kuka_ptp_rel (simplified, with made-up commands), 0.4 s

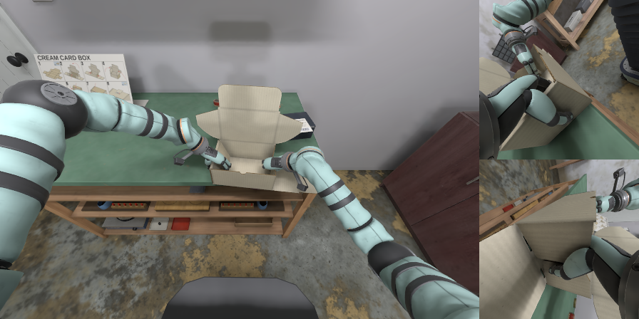R joints 31 25 -23 96 62 -69 -42, 550 -111 853, 57 -8 -82, 14 99 0, 0, tips 12 30 105, 18 42 104, 4 40 104. L joints 100 37 -127 75 -13 38 67, 524 88 859, 7 1 -100, 12 99 2, 34, tips 13 -18 104, 17 -65 105, 3 -64 105. Torso joints 266. Base. Head 1 44. Camera 128 1 1390, 65 1 -76, 1 -100 0

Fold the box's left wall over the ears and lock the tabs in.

L: PTP_REL {A1 -0.31, A2 0.21, A3 0.47, A4 -0.04, A5 0.10, A6 0.16, A7 -0.40}
L: GRIP(12.9)
L: SET_thumb({thumb_x 0.9, thumb_y -8.7, thumb_z -1.7})
L: SET_index({index_x 0.0, index_y 5.1, index_z 0.0})
L: SET_middle({middle_x -0.1, middle_y 4.6, middle_z -0.5})
